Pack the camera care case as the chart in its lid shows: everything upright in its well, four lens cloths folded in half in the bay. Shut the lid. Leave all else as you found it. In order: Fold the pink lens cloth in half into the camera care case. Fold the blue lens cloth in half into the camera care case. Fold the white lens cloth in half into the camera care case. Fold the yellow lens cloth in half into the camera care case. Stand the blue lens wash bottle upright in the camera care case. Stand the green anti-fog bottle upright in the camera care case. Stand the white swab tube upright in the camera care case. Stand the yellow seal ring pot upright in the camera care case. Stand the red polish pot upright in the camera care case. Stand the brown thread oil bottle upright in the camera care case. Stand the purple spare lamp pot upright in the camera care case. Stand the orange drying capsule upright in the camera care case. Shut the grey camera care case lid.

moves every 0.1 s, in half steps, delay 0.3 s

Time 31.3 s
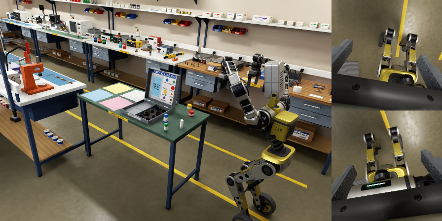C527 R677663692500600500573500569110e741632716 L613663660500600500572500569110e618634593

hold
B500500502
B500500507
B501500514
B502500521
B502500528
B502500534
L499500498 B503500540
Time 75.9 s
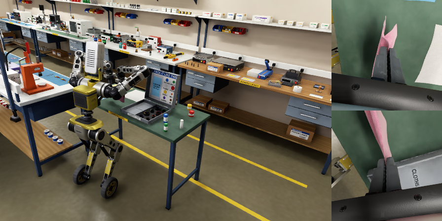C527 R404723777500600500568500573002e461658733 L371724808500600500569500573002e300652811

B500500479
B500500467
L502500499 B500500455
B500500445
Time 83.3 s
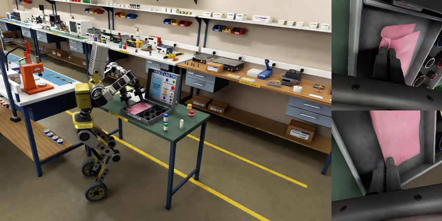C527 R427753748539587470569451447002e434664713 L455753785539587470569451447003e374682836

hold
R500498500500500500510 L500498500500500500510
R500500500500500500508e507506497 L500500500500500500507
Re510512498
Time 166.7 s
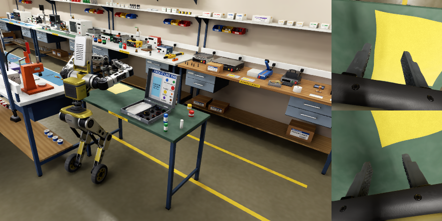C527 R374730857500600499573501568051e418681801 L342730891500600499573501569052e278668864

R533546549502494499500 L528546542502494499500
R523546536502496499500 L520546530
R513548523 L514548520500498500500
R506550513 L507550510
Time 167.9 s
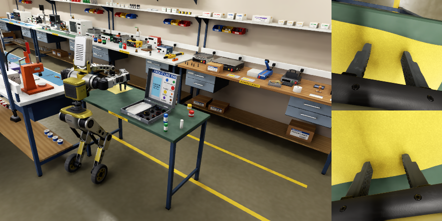C527 R389761879500600500567500574051e409697810 L355761910500600500567500575052e302695862

R500504500498500501497
hold
hold
R500504500500500500496
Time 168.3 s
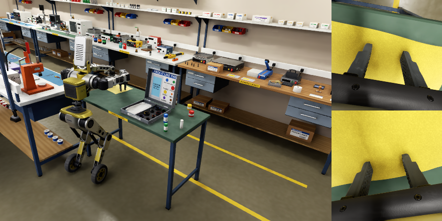C527 R390762879500600500567500574051e409698810 L355762910500600500567500575049e302695862

R500504500500500500509
hold
hold
hold
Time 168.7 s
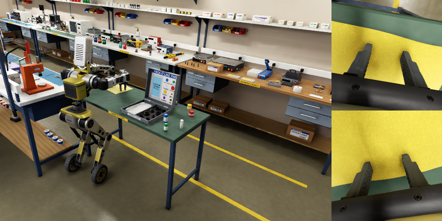C527 R390762879500600500567500574048e409698810 L355762910500600500567500575049e302695862

R500504500500500500494 L500506500500500500494
hold
hold
hold
R501504502500500500493 L500506500498500501493
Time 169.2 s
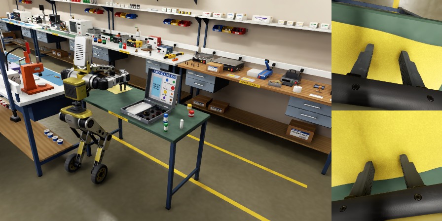C527 R389762879500600500567500574044e409698810 L355762910500600501567500575044e302695862

hold
hold
hold
R502504499500500500493 L500506500500500500494
hold
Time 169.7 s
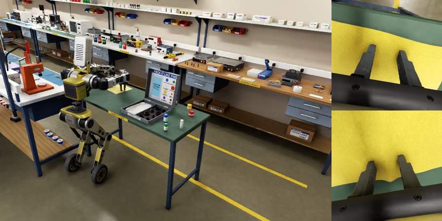C527 R389762879500600500567500574037e409698810 L355762910500600500567500575037e302695862

hold
hold
R501504502500500500494 L500506500500500500493
hold
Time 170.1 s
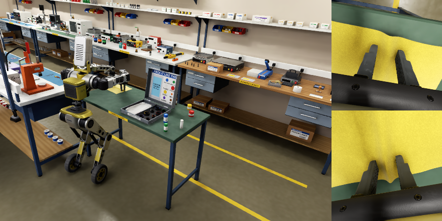C527 R389762879500600500567500575031e409698810 L355762910500600500567500575032e302695862

hold
hold
R503504501500500500493 L500506500498500501493
hold
hold
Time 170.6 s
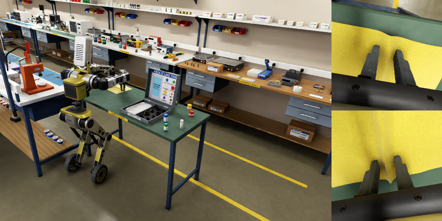C527 R389762879500600500567500575025e409698810 L355762910500600501567499575025e302695862

hold
R502504499500500500494 L500506500500500500494
hold
hold
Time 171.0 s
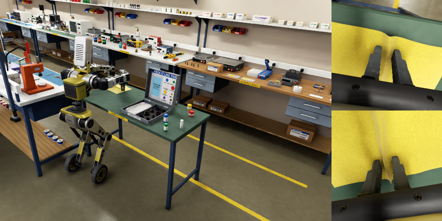C527 R389762879500600500567500575019e409698810 L355762910500600500567500575019e303695862

hold
R501504502500500500495 L499506498497500499495
Le500496500
L499506498500500500500
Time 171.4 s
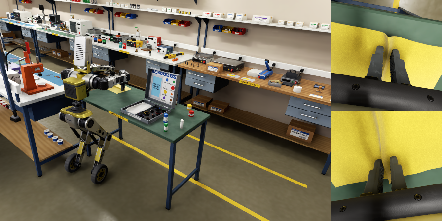C527 R389762879500600500566500575013e409698810 L355762910500600501567500575013e302695862

L500506500501500502497
hold
L500506500498500501506
hold
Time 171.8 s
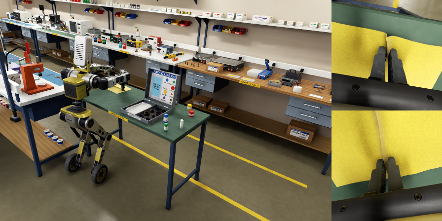C527 R389762879500600500566500575006e409698810 L355762910500600501567499575003e302694862

R500504500500500500495 L500506500500500500495
hold
hold
hold
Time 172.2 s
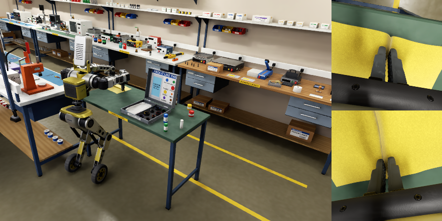C527 R389762879500600500566500575006e409698810 L355762910500600500566500575006e303695862

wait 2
R500498500 L499502498
R500492500 L499496498
R499482498 L497486497
R498474496 L497474497
R498466496 L498466496
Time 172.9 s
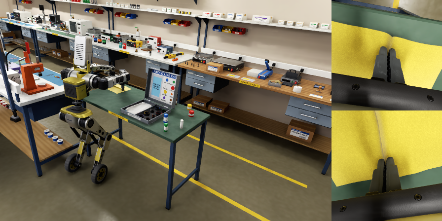C527 R389762879500600500566500575002e409698810 L355762910500600501566500575002e302694862

R498460496 L498460496
R497450493500502500500 L496450495
R494442492 L498442495500502500500
R496438491 L497438493
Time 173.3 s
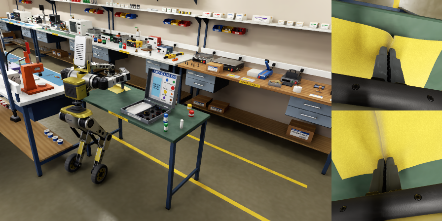C527 R389757878500600500566500575002e410695809 L354757910500600500566500575002e300691863

R495442489497502499500 L496440491498502501500e496462495
R495448489e501470493 L498448490
R493456485500502500500 L498456490500504500500
R493466479500506500500 L498466486500506500500
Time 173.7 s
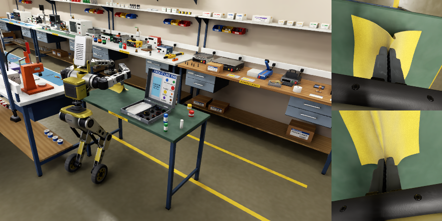C527 R388743876500600500567500574002e412689808 L354743908500600500567500574002e297684864

R489474472500508500500 L497474479500506500500
R489476461500510500500 L498478472500510500500
R486478449500514500500 L501476464500514500500
R483480438498516501500 L504478456498516501500
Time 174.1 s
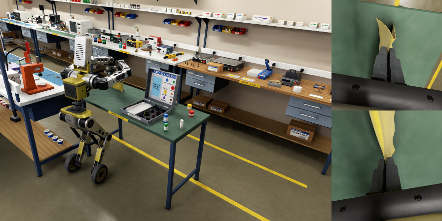C527 R387734873500600500570500572002e413684806 L353734905500600500570500572002e295677863

R482480431498518501500e534482463 L505480452498518501500
R480480428498520501500e533480461 L506482449500520500500
R479482424498522501500e531486462 L508482446499522498500
R479484424498522501500e527488463 L508482444500522500500
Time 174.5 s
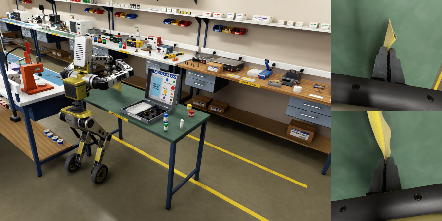C527 R384730863500600500576499565002e420681800 L353730898500600500576500565002e291672863

R480486428500522500500e524486465 L508486444498522501500
R480488432500520500500 L509486448498520501500
R480488437498518501500 L509488452500518500500
R482490447498516501500 L507490457500516500500
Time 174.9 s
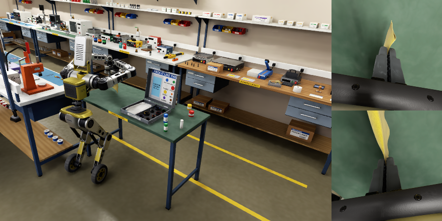C527 R379726847500600500585500552002e426678792 L355726886500600500585500552002e287667862

R486492456498514501500 L506494464500514500500
R490496469498510501500 L504496476498510501500e502490495
R493498479498506501500 L504496485498506501500
L503498492
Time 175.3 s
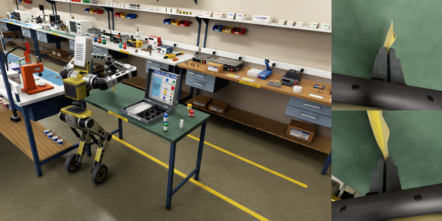C527 R375723832500600500592500539002e430675786 L357723875500600500592500539002e286665861

hold
hold
R500500500
hold
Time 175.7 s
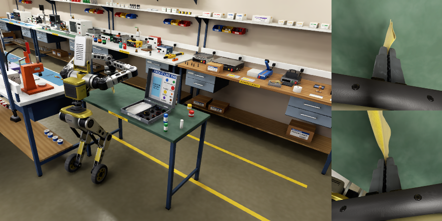C527 R374723828500600500594500535002e431675784 L357723872499600500594501535002e287663860

hold
hold
hold
hold
